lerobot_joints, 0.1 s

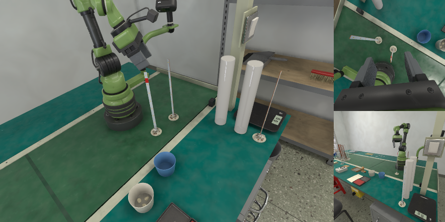R joints 11 -20 127 4 69 100, 191 23 1080, 33 28 -90, 64 -77 0, 60. Camera 627 -333 1313, -55 55 -63, 75 65 -9
{"j1.pos": 11.3, "j2.pos": -20.1, "j3.pos": 127.2, "j4.pos": 4.2, "j5.pos": 68.8, "j6.pos": 100.4, "grip.pos": 64}

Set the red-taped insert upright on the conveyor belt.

{"j1.pos": 11.4, "j2.pos": -20.4, "j3.pos": 124.6, "j4.pos": 2.5, "j5.pos": 72.3, "j6.pos": 100.4, "grip.pos": 64}
